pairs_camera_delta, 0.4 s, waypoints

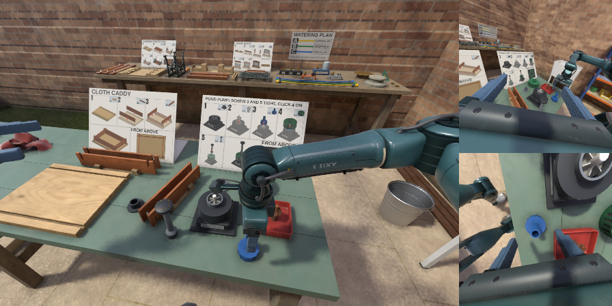R 51 193 481, -1 81 59, 3 -59 81, 77. L -399 -28 375, 89 -21 41, 46 51 -73, 110. Base. Camera 1340, 0 -81 -59

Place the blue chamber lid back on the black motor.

R: position x=+1 y=+68 z=+48 rotation rx=+0.1 ry=-0.6 rz=-1.3 | L: position x=+0 y=+0 z=+0
